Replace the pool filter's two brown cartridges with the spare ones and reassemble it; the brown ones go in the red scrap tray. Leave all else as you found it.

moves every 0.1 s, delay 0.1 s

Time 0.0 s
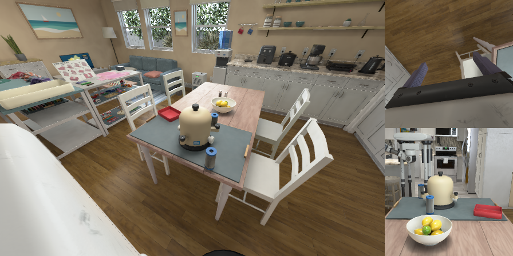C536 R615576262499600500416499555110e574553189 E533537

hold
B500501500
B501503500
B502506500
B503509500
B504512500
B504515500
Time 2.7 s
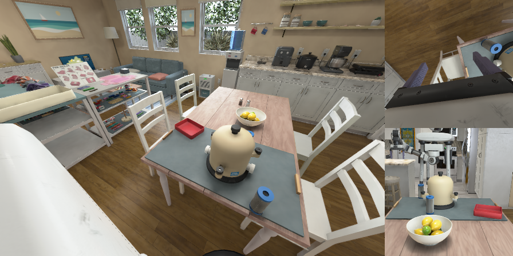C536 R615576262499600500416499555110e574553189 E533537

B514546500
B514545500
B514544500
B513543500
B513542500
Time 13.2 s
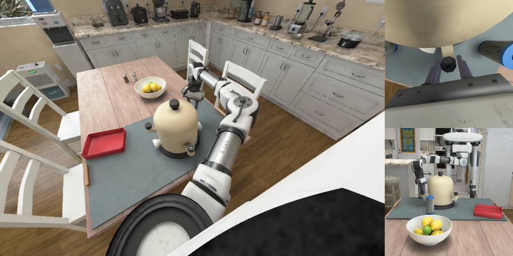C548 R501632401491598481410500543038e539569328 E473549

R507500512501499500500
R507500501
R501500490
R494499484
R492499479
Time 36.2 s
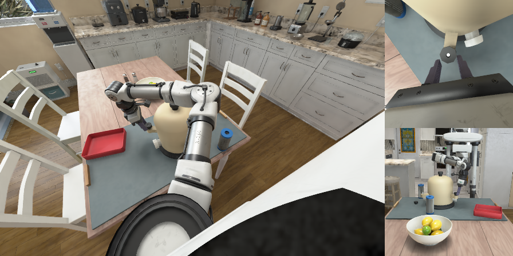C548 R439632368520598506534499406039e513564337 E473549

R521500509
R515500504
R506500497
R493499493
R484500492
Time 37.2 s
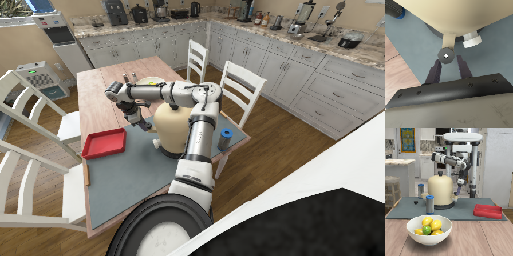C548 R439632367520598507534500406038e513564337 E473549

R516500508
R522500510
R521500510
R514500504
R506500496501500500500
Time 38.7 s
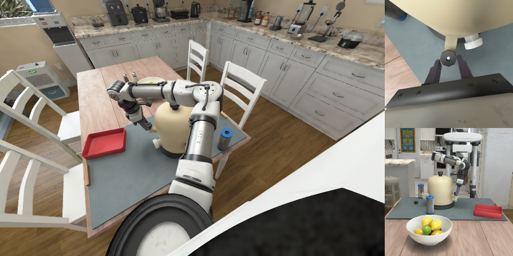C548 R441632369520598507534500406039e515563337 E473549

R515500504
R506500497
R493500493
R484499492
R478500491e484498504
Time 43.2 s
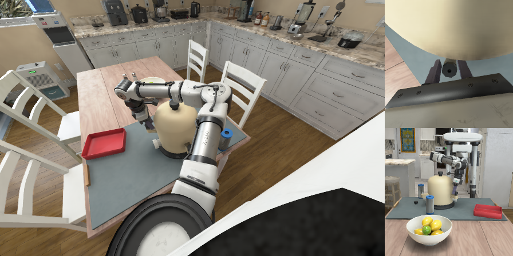C548 R446631370520598507534500406038e520563336 E473549

R479500491e484499504
R486500497e487499503
R495500504e495500501
R507500508e504500499
R516500507e512499497
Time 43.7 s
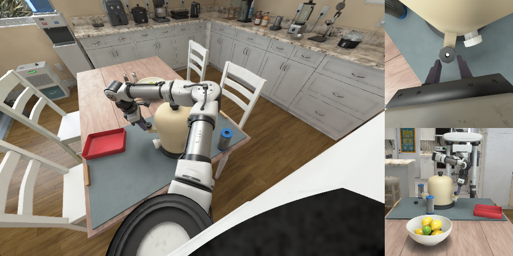C548 R439631368520598507534500406038e513563337 E473549

R521500509e518498495
R521500509
R514500504
R506500496
R494499493
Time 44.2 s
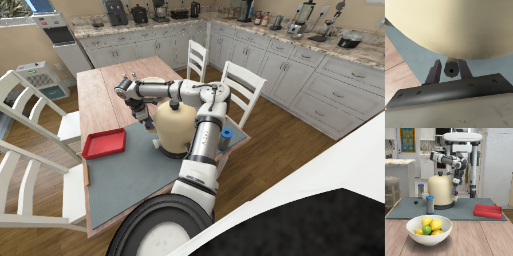C548 R447632371520598507534500406038e520563335 E473549

R484499493
R478500492
R479500492
R486500496
R495500504e494498501
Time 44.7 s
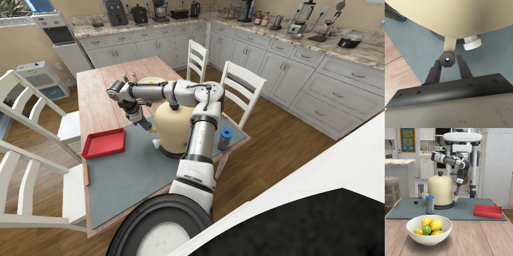C548 R440631367520598507534500406038e514563337 E473549

R507500508e505496498
R516500508
R522500510
R521500509
R514500504
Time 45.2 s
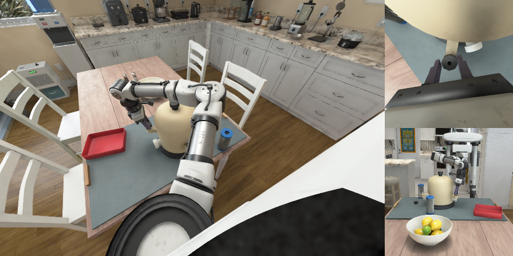C548 R444631370520598506534499406039e517563336 E473549

R505500496
R494500493
R484500493
R479500491e484498504
R479500491
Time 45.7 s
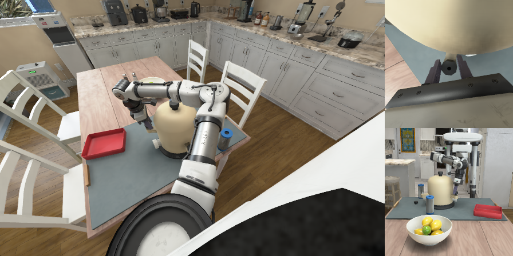C548 R444631369520598507534500406038e518563336 E473549

R486500498
R495500504
R507500508
R516500507
R521500509
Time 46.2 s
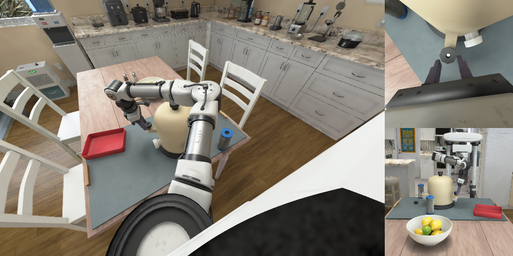C548 R439631368520598507534500406039e514563337 E473549

R520501508e516497495
R514500503
R505500496
R493500493
R484500493
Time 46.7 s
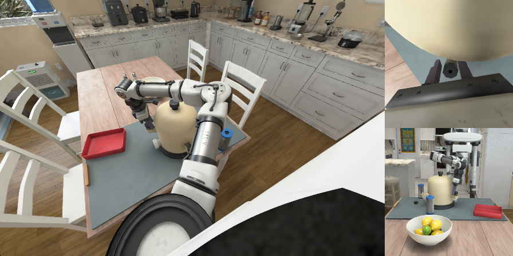C548 R447631370520598507534500406038e520562335 E473549

R480500492
R480500492
R487500498
R495500504
R507500508e504499499
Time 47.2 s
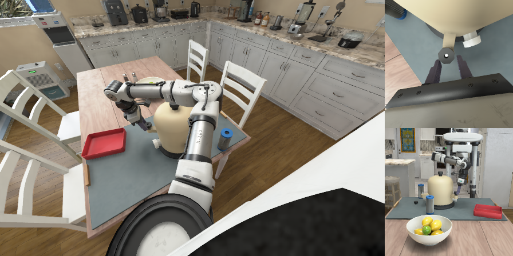C548 R439631367520598507534500406038e513563337 E473549

R516500507e514497496
R521500509e517497495
R520501510e516498495
R513501507
hold
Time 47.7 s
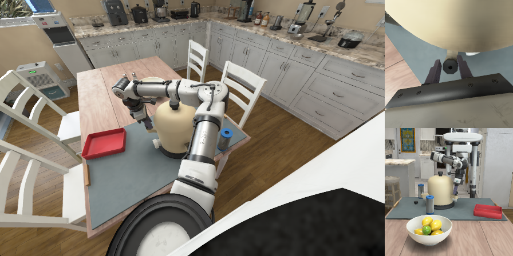C548 R446631371520598507534500406038e519562336 E473549

hold
hold
hold
R501499497
R501499493
R493500492
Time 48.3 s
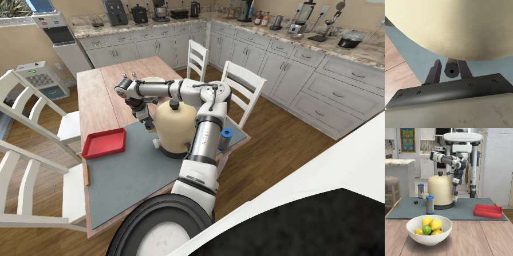C548 R447631371520598507534500406038e520562335 E473549

R485500493
R487501497
R495501501
hold
R500500501
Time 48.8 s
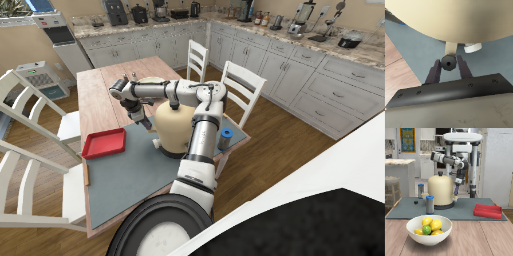C548 R443631369520598507534500406038e517563336 E473549

R499500500500500500492
hold
hold
hold
hold
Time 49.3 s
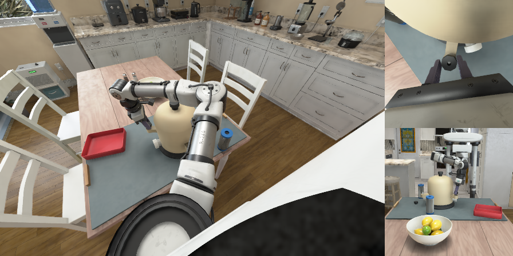C548 R443631369520598507534500406038e517563336 E473549

hold
R500500500500500500492
R500498500500500500492
R500496500
R500496500
hold
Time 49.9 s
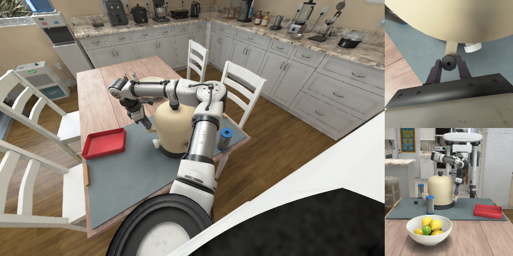C548 R443630369520598507534500406035e517562336 E473549

hold
hold
R500487500
R500473500e500485497
R501460499e501478495
R502452498e501475493
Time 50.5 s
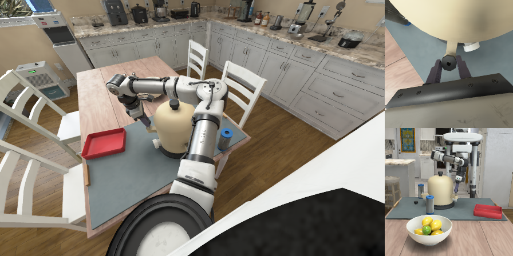C548 R443624369520598507534500406035e517559335 E473549

R503449494500499500500e504475491
R506450488500498500500e507476490
R513458478500497500500e516478487
R520470468499497500500e524482484
R524488461499496500500e531490483
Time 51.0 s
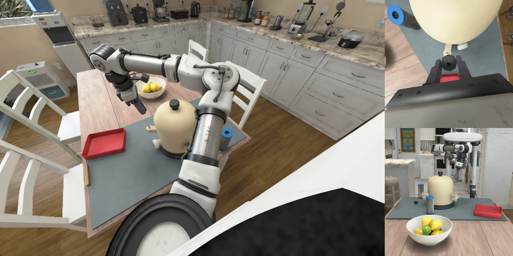C548 R446599364519598508537501407035e521547330 E473549

R526503457499496499500e534497484
R527514457499496499500e533503485
R526521459499496500500e532508485
R524528461500497500500e529512487
R522533464500497500500e526514489
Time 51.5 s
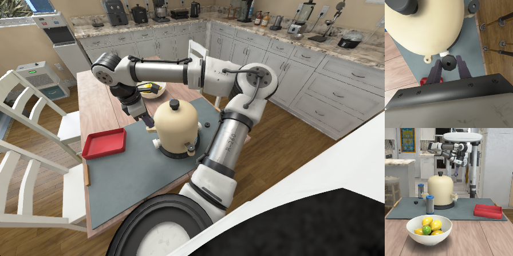C548 R460600342519598510544500410035e538545321 E473549

R518539469499497500500e521516492
R516543473499497500500e518518494
R512547479e513519498
R509549486500499500500
R505551492500498500500
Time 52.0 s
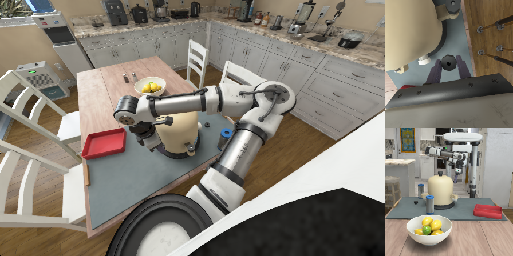C548 R470621326518598510548500412035e549554318 E473549

R502552496
R501553498
R500551500e495525509
R500542500
R500532500
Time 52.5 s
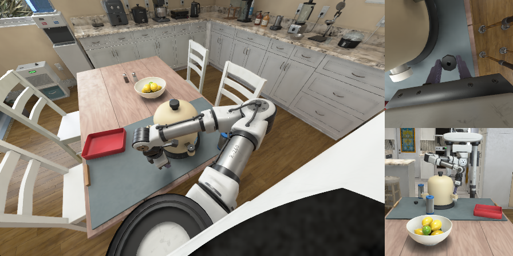C548 R471650323518598510549500413035e548568322 E473549

R500521500500499500500
R500513500
R500507500
hold
hold
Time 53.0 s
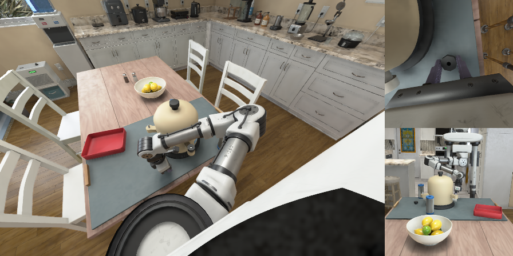C548 R471660323518598511550500414035e546574324 E473549

R500500500
R500498501500500500516
R500497501
hold
hold
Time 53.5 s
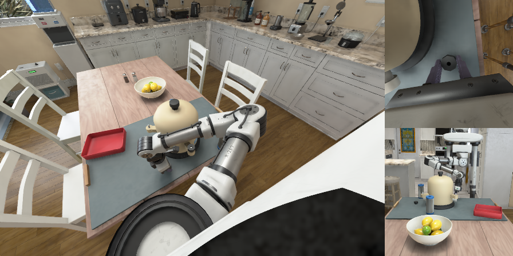C548 R471659323518598511550500414037e546574324 E473549

hold
hold
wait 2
R500487500
R501473500500499500500
R505461501500495500500
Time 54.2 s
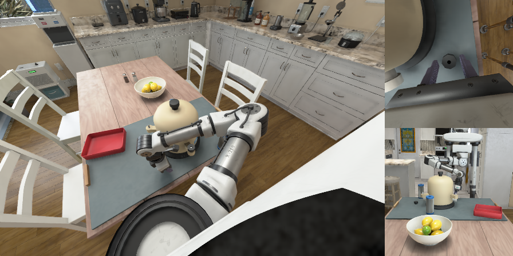C548 R471655323518598511550500414051e547573323 E473549

R509455503500490500500e517467482
R513458505500486500500
R515466505500483499500
R516474506499482499500
R517479506499481500500
